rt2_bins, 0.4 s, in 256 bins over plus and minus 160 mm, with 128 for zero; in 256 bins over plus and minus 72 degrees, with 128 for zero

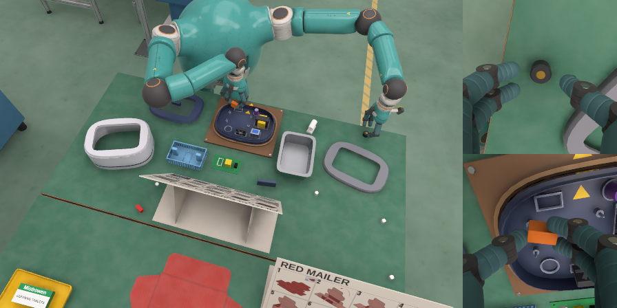R 308 -17 81, 0 -1 -100, 61 80 -1, 19, tips 0 -19 145, 12 14 146, -12 20 146. L 542 480 42, -1 0 -100, 96 -27 -1, 38, tips 0 28 146, 12 -27 146, -12 -27 147. Base. Camera 1138 -245 1100, -50 13 -86, 25 97 0

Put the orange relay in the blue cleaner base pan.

0 123 138 113 128 127 137 247 128 128 128 128 128 128 128 128 128 128 128 128 128 128 128 179 128 128 128 128 128 128 128 128 128 128 128 128
